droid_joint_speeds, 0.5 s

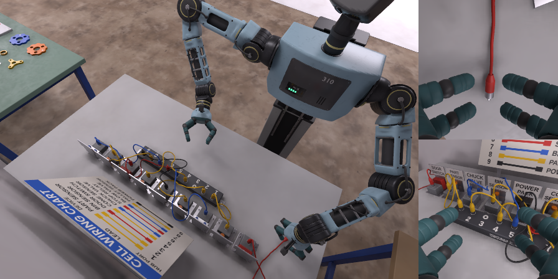R joints -8 107 -52 137 103 42 58, 394 -279 172, 86 39 -34, 42 -91 0, 64, tips 19 -40 123, 19 40 123, -19 40 123, -19 -40 123. L joints 45 34 -56 83 54 -90 107, 506 199 43, -1 0 -100, -35 -94 0, 26, tips 19 21 109, 19 -21 109, -19 -21 109, -19 21 109. Torso joints 770. Base. Camera 806 -30 930, -49 -24 -84, -52 85 6

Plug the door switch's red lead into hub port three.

[0.00, 0.00, 0.00, 0.00, 0.00, 0.00, 0.00, 0.43, 0.000, 0.000, 0.000, 0.000, 0.000, 0.000, 0.000, 0.000, 0.000, 0.000, 0.000, 0.000, -0.08, -0.07, -0.05, -0.17, -0.07, 0.18, -0.10, 0.77, 0.000, 0.000, 0.000, 0.000, 0.000, 0.000, 0.000, 0.000, 0.000, 0.000, 0.000, 0.000, 0.000, 0.000, 0.000, 0.000]
